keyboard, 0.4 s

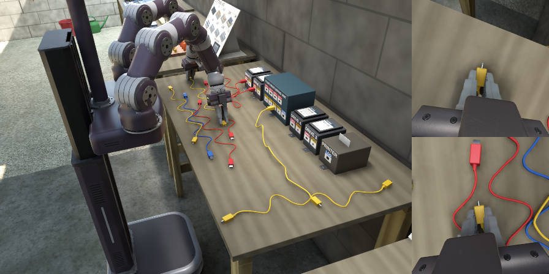R 30 713 1201, 12 93 -36, -94 -1 -35, 16. L -131 714 1693, -18 93 33, 89 1 45, 16. Base. Camera 732, -3 55 83, 100 6 0

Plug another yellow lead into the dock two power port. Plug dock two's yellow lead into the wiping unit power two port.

R> d14 r52 w7 i3 q9 j1 x16 L> d22 r64 s16 e10 x16
